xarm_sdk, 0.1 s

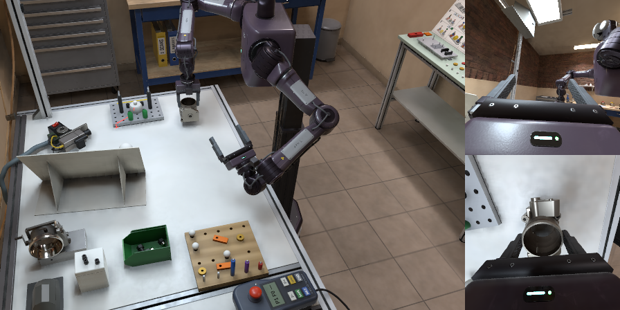R 376 -91 92, 1 0 -100, -99 -12 -1, 79. L 251 445 318, 45 -69 57, -84 -55 0, 110. Base. Camera 389 1670 1282, -10 -75 -65, -99 11 3
right.set_servo_cartesian([376.4, -91.4, 92.3, -179.6, 0.2, -83.4])
right.set_gripper_position(608)
left.set_servo_cartesian([251.3, 445.5, 318.1, 0.3, -55.4, 122.8])
left.set_gripper_position(850)
base.move(0.0, 0.0, 0.0)

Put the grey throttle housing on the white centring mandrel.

right.set_servo_cartesian([408.4, -98.0, 145.5, -177.4, 2.6, -82.9])
right.set_gripper_position(538)
left.set_servo_cartesian([250.3, 445.2, 318.4, 0.3, -55.3, 122.8])
base.move(0.1, 0.3, 0.0)
